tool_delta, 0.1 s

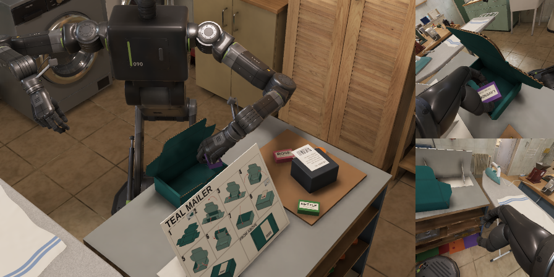R -497 1206 1459, 46 88 8, 17 0 -99, 30, tips 15 24 124, 23 70 126, 6 69 125, -10 40 66, -21 39 59. L -5 1307 1398, -8 97 25, 95 -1 33, 41, tips 15 -16 124, 24 -72 125, 6 -71 126, -10 -42 56, -22 -42 51. Base. Camera 2279, -1 66 75, 100 1 0

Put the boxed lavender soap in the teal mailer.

R499501500500500500499t500500500i500499500m500500500l500500500 L484440501497499510485t501482497i499508498m500510497r500500500l500500500 B500500500
